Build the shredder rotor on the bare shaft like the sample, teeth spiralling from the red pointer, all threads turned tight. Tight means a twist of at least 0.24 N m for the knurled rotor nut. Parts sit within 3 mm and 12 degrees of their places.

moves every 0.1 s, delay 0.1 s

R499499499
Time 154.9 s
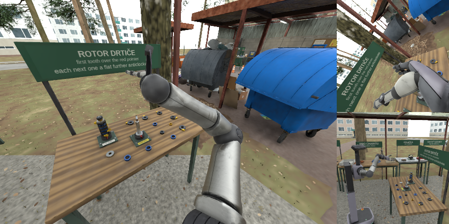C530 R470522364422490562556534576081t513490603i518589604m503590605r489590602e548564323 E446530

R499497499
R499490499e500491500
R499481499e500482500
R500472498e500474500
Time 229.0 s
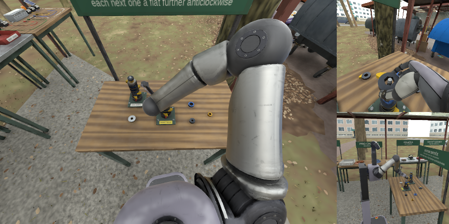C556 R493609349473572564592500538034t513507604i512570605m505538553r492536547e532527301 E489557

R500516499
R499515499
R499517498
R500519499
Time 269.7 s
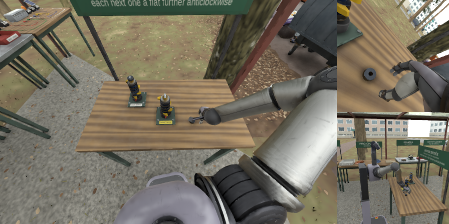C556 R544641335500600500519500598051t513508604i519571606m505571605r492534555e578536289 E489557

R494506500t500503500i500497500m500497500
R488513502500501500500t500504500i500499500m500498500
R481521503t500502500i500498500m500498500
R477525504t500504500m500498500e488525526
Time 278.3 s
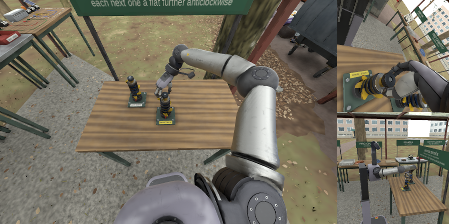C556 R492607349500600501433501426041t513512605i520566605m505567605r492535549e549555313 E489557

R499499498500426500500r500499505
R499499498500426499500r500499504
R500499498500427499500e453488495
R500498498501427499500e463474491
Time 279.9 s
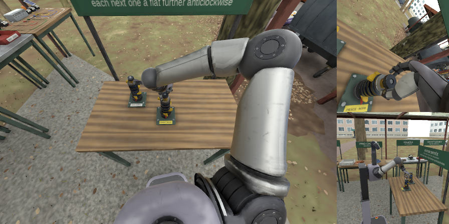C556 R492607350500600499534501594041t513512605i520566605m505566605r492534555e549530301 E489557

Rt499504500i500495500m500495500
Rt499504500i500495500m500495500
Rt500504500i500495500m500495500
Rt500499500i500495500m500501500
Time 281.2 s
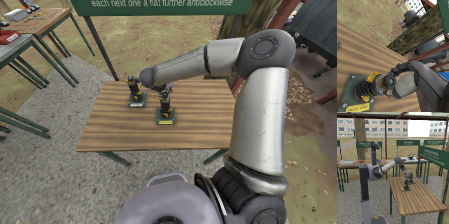C556 R493607350500600499568501573030t512517605i520558605m505560605r492534551e541530303 E489557

R499500498500573500500t501511498i500496499
R499500498500573500500i500495499m500494498r500501498
R498500498500572500500r500501498
R498500498500572499500
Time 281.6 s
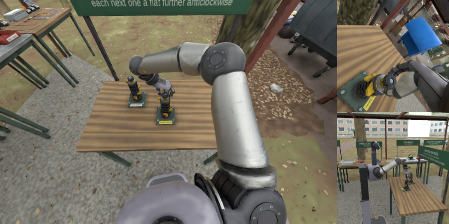C556 R493607349499600500598501482029t512518604i521559605m506561606r492535548e524540308 E489557

R498500498500573499500r500501499
R498500498500573500500
R497500498500573500500
R498500499500573500500
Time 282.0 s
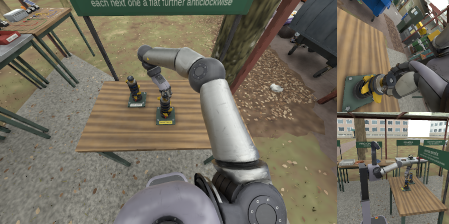C556 R493607349500600500549500413029t513518605i521559605m506561605r492536547e522549312 E489557

R498500499500573500500e543509507
R497500499500574500500e561510505
R497500499500574500500e575517501
R498500500501574501500e578514494
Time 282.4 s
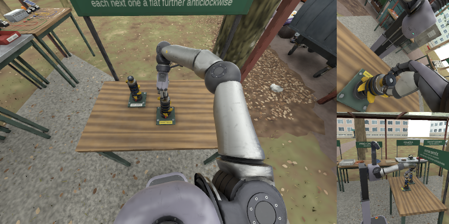C556 R492607349501600500464500407029t514517605i521558605m506560605r492536547e540553314 E489557

R498499501501574501500
R498499501501574501500
R498499501501574501500
R498499501501573501500
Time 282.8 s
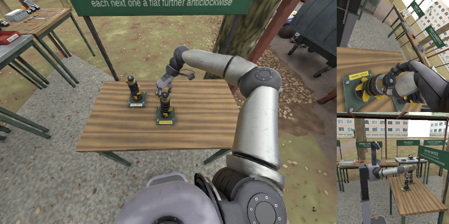C556 R492607349502600499405501470029t513517605i521558605m506560605r492536547e563551307 E489557

R498499501502570501500e520454469
R498499500501551502500
R499499500501528502500
hold
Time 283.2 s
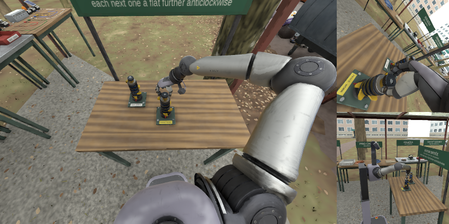C556 R492607349501600500405501532029t513517605i521558605m506560605r492536547e568540300 E489557

hold
hold
R499500500500475499500t500510498i499496499m499496499
R499500501500450499500t500504500i500498500m500498500
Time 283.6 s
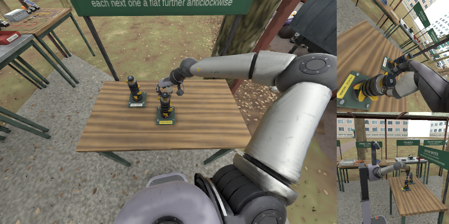C556 R492607349501600500405501530029t513517605i520558605m505559605r492536547e568540300 E489557

R499500501500433500500t500499500i500501500m500501500
R499500501499427501500t499498500i500502500m501502500
R499500499499425501500t499497500i500502500m500503500
R499499498499425501500t499496500i500502500m500504500
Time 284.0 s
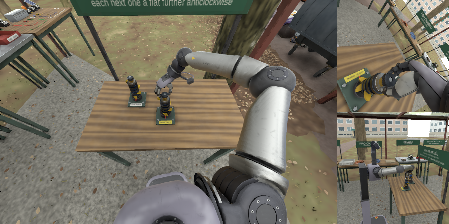C556 R492607350502600501413502450034t513515605i521562606m506562605r492536547e559553309 E489557

R499498497499426501500t500495500i500506500m500506500r500499503
R499498497499427501500t500497500i499507500r500499504
R499499498499427500500r500499504
R499499498500426500500i499501500r500499505e445500502
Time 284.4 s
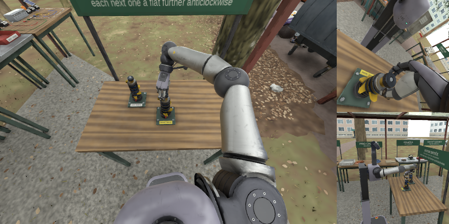C556 R492607349500600501474501404044t513511605i520568606m506567605r492535550e543557314 E489557

R499499498500426499500r500499504e454487495
R499498498500426499500e464473489
R499498498500427499500e474463485
R500498499500427499500r500500501e485458483
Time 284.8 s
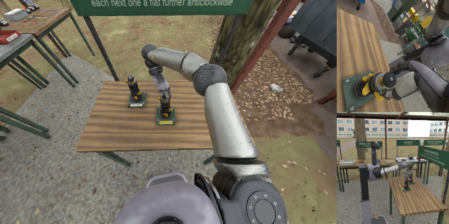C556 R492607349499600501567501426045t513510605i520568606m506568605r492534555e524550312 E489557

R501499499500427499500
R501499499500427500500
R501499499499427500500
R500499499499427500500e531470486
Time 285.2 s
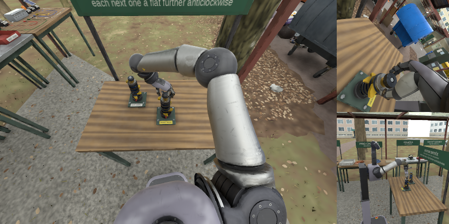C556 R493607349500600500600500505045t513510605i520568606m506568605r492534555e527537307 E489557

R500499499500427500500
R499499499500427500500
R499499498500427500500
R499499498500431500500t500504500i500496500m499496500
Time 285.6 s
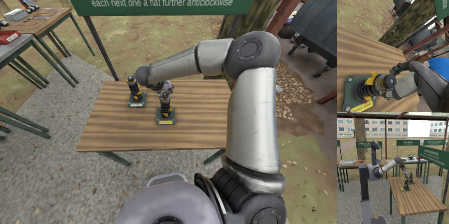C556 R493607350500600500567500574045t513510605i520568606m506568605r492534555e537531304 E489557

R499499498500451500500t500505500i500495500m499495500
Ri500495500m500495500
R498499499501492500500t500505500i500494500m500495500
Rt500505500i500494500m500495500
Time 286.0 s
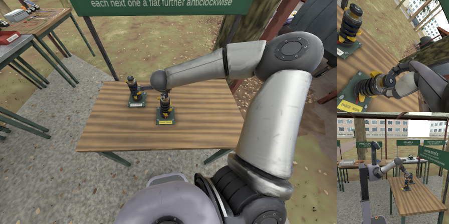C556 R492607349500600500519500598034t513515605i520562606m505562605r492534555e551530301 E489557

Rt500500499i500494500m500495500
Rt500502499i500498499m500499499
Rt501507499i500497499m500498499r500500499
Rt501512498i500496498m500496498r500500497
Rt501512498
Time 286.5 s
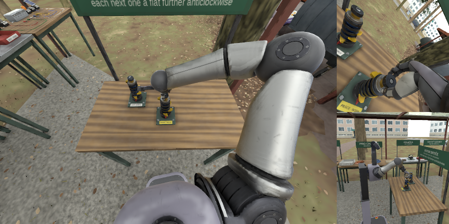C556 R492607349500600500519500598031t513516604i520559605m505560605r492534555e551530301 E489557

R499500499500504499500i499495499m500495499
R499500499499525500500r500500498
R499499500499548500500r500500498
R499500499500565500500r500500498
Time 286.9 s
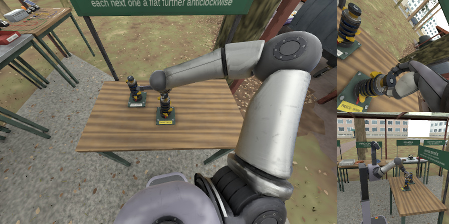C556 R492607350500600499535501594030t512517604i520559605m505560605r492534552e545530302 E489557

R499500499500571499500
R499500498500573499500r500500498
R499500498500573499500
R499500498500573499500
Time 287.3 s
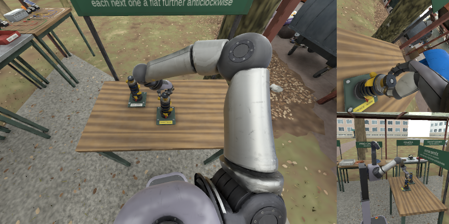C556 R493607350500600499589501545030t512517604i520559605m505560605r492534550e532533305 E489557

R498499498500573500500t502510498r500501498
R498500498500573500500
R498500498500572500500
R498500498500572500500
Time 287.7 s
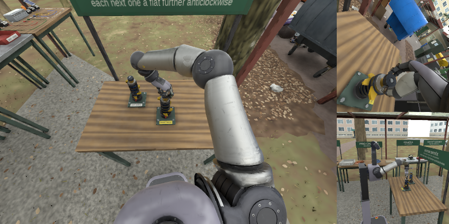C556 R493607349500600500586500449030t513518604i520560605m505561606r492535548e521545310 E489557

R498500499500573500500t501509499i499493499m500494498r500501499
R498500499500573500500
R498500499500573500500e545510507
R498500499500574500500e563511505
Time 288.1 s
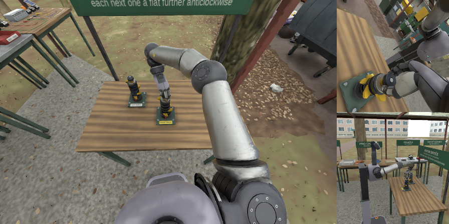C556 R492607349500600500516500401030t514518605i521560606m506560605r492536547e529551313 E489557

R498500500500574500500e575516500
R498500500500574500500e578512491
R498499500501574501500
R498499500501574501500t499510498
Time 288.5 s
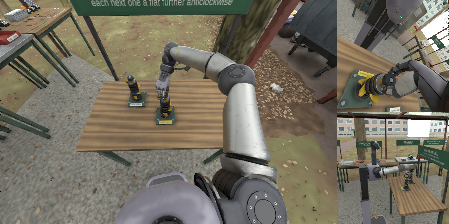C556 R492607349501600500434501425030t514517605i520559606m506559605r492536547e554554312 E489557

R498499500501574501500
R498500500501573501500
R498500500501569501500
R499499500500549502500
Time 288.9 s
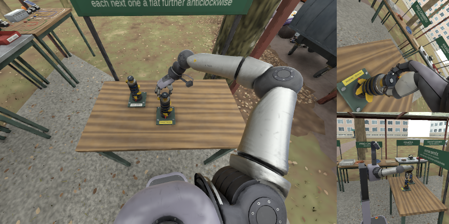C556 R492608349502600500400502504030t513517605i520559606m506559605r492536547e568544302 E489557

hold
R499499501500509502500
hold
hold
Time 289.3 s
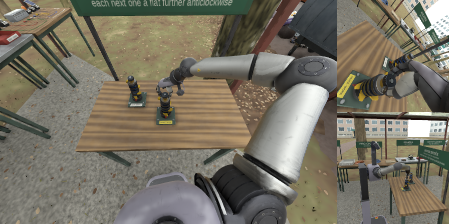C556 R492607349500600500407500536030t512517605i520559605m505559605r492536547e569539299 E489557

hold
R498500500500476499500t501509498i499496499m500497499
R499500500500453499500t500503500i500498500m500499500
R499500500500435500500t499499500i500501500m500501500
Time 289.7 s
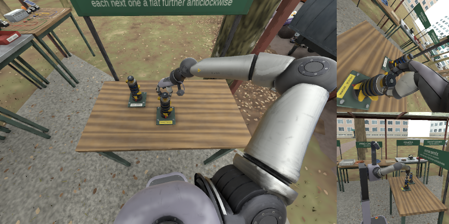C556 R492607349501600500403501523030t513516605i520558605m505559605r492536547e569545302 E489557

R499500500499429501500t499498500i500502500m500502500
R498500499499426501500t499496500i500502500m500503500
R499499498499426501500t500496500i500503500m500504500
R499498498500426501500t500496500i500507500m500506500r500499504
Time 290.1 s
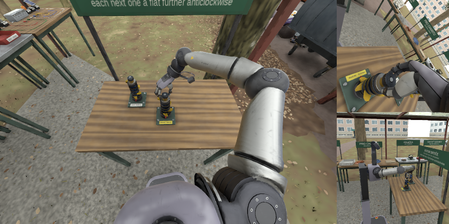C556 R492608349501600500418501442036t513514605i521562606m505562605r492536547e555555311 E489557

R499499498500426500500
R499499498500426500500t500499500i499504500r500500505
R499499498500427499500i499500500r500499505e444499501
R499498498500427499500r500499504e453487495
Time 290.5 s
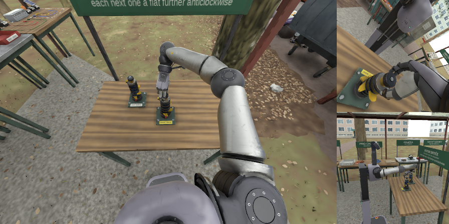C556 R492608349499600500494500400044t513511605i520568606m505567605r492535551e533558315 E489557

R499498498501427499500r500499503e463473490
R500497499501426499500e472462486
R501498499500426499500e484457483
R502498499500427499500
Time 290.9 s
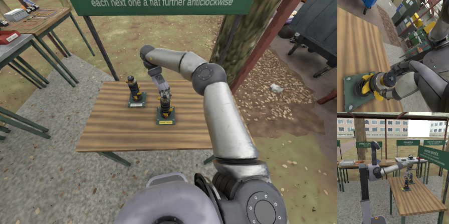C556 R492607349499600501574501432044t513511605i520568606m505567605r492534555e523547311 E489557

R501499499500427499500
R501499499500427500500
R500499499499427500500
R499499499499427500500
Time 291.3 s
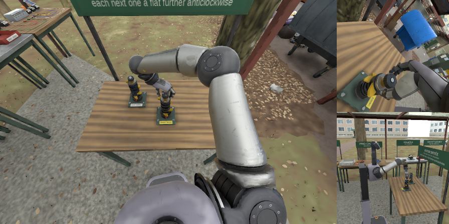C556 R493608350500600500599500514044t513511605i520567606m505567605r492534555e529535307 E489557

R499499498500427500500
R499499498500427500500
R499499498500430500500t500503500i500496500m500497500
R499499498501449500500t500505500i500495500m500495500
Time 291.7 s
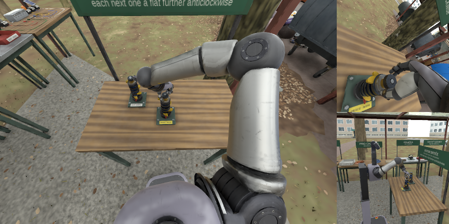C556 R493608350500600499551501586044t513511605i520567606m505567605r492534555e546531303 E489557

R499499498501473500500t500505500i500495500m500495500
Rt500505500i500493500m500495500
Rt500505500i500493500m500495500
R498500500500500500500t500500499i500493499m500495500
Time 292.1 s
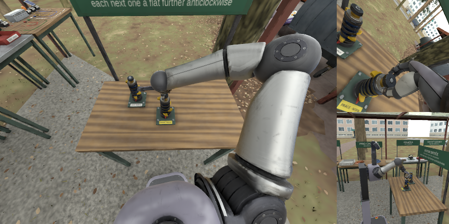C556 R492607349500600500520500598033t513515605i520561606m505562605r492534555e552531301 E489557

Rt500503499i500497499m500499500
Rt501508499i500496499m500498499r500500499
R499499498500503500500t501513498i500495499m500497499r500500497
R499499499500522500500
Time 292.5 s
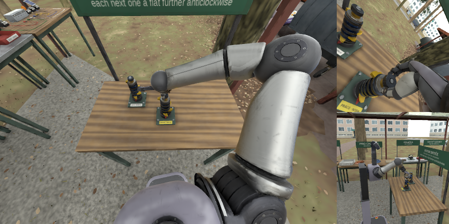C556 R492608349500600500520500598031t512516604i520559606m505560605r492534555e552531301 E489557

R499499500500546500500i499493498m500495498
R499500500500564499500t501509499i499494499m500496499r500500498
R499500499500571499500t502508499i499495499m500497499r500500498
R499499498500573499500t503509499r500500498
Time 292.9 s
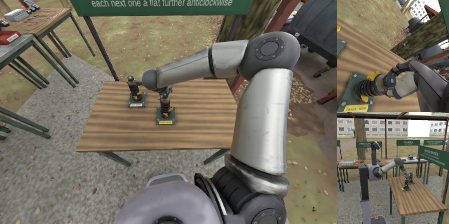C556 R493608350500600500568500573030t511516604i520558606m506560605r492534552e537532305 E489557

R499499498500573500500t503510498m500496499r500500498
R499499498500573500500t503511498i499494499r500500498
R498500498500573500500t503511498m499495498r500501498
R498500498500573500500i499493498m499494498
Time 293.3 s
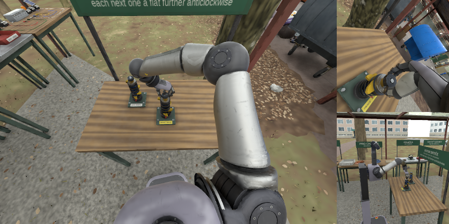C556 R493608349499600500600501493029t512518604i520559606m506560605r492534549e524541309 E489557

R498500498500573500500t503510498r500501499
R498500498500572500500r500501499
R498499499500572500500
R498499499500573500500
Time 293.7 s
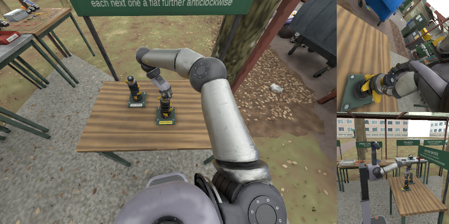C556 R492608349500600500567500426029t514518604i521560606m505560605r492535548e522548311 E489557

R498500499500574500500t499509498i498491498r500501499e541509507
R498500499500574500500e560512505
R498500500500574500500e571513500
R498499500500574501500e577511492
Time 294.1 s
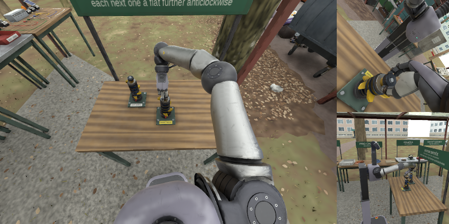C556 R492608349501600500474500403029t514517604i520559605m505559605r492536547e540553314 E489557

R498499501501574501500
R498499501501574501500t500511498i499493499m500496499e566494477
R498499501501574501500
R498499501501572501500
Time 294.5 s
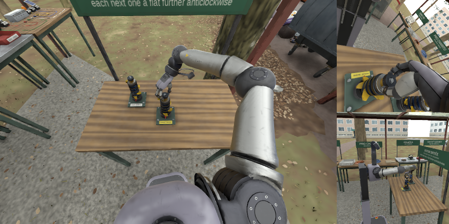C556 R492608349502600500409501459029t513517604i520558606m505559605r492536547e563552307 E489557

R498499500501568501500e521456470
R499499500501551502500
R499499500501529502500
Rt500510498i499494498m500497499
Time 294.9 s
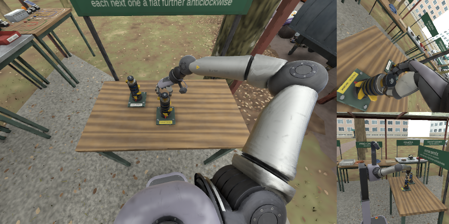C556 R492608349501600500405501531029t513517604i520558606m505559605r492536547e568539299 E489557

Rt501508499i499496499
Rt501510499i499495499r500500501
R499499500500499500500
R499499500500483500500t500504500i499498500m500499500r499500500
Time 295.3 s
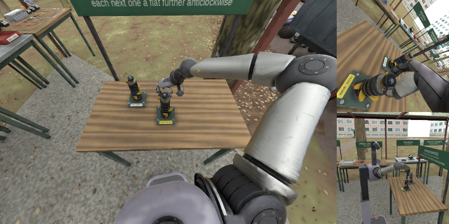C556 R492608349500600500407500536030t513516605i521558606m505559605r492536547e568538299 E489557

R499500500500460499500t500499500i500500499m500501500r500500499
R499500501500441499500t500498500i500502500m500502500
R499500500499431500500t499497500i500503500m500503500
R499499499499427501500t499496500i500503500m500504500
